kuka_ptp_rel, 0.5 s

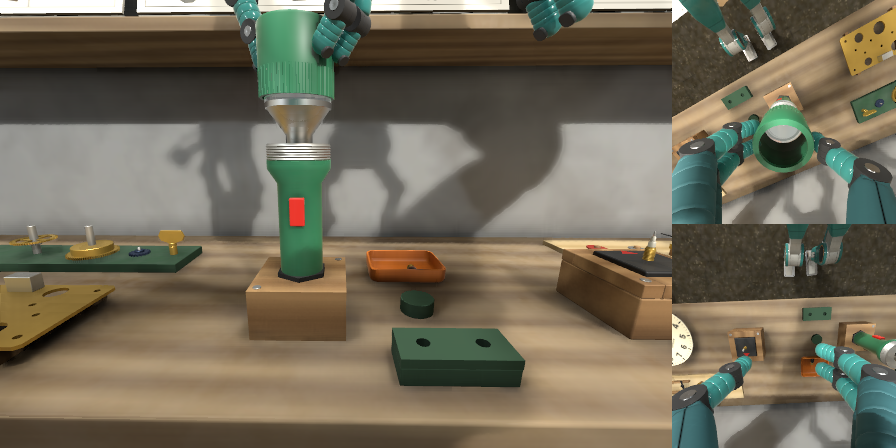R joints 131 79 -69 118 120 -100 -17, 401 -183 241, 0 2 -100, 1 100 2, 69, tips 0 -44 145, 12 42 146, -12 43 146. L joints 150 51 -95 99 -56 85 132, 447 31 233, 0 0 -100, 52 85 0, 51, tips 0 35 145, 12 -33 147, -12 -33 147. Torso joints 380. Base. Head 0 14. Camera 188 0 154, 97 0 -24, 0 -100 0

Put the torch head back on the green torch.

R: GRIP(69.5)
L: PTP_REL {A1 -1.70, A2 -0.09, A3 -0.78, A4 2.08, A5 -1.79, A6 -2.49, A7 1.11}
L: GRIP(35.5)
